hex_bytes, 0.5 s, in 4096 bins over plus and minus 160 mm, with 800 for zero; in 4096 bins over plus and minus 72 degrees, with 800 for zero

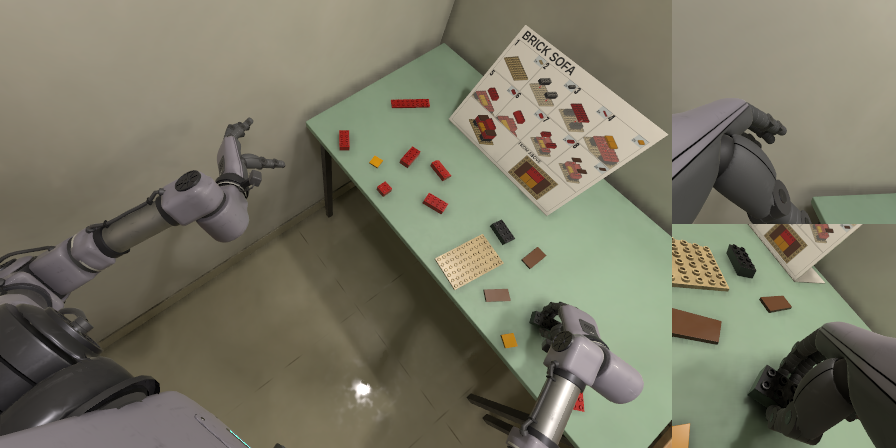R 523 814 50, 0 100 0, 47 0 89, 26, tips 15 28 123, 23 69 124, 5 70 124, -11 40 63, -27 38 57. L -163 585 419, 51 56 66, 65 25 -72, 96, tips 15 12 123, 26 -105 124, 5 -106 125, -16 -106 122, -40 -102 103. Base. Camera 832, 0 93 36, 100 0 0

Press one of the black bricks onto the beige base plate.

8088056E1800800800E4480A8197ED7FD7D67EC8007DF7F27FF80D7D07FF80D7D5800800800800800800000800800800800800800800800800800800800800800800800800800
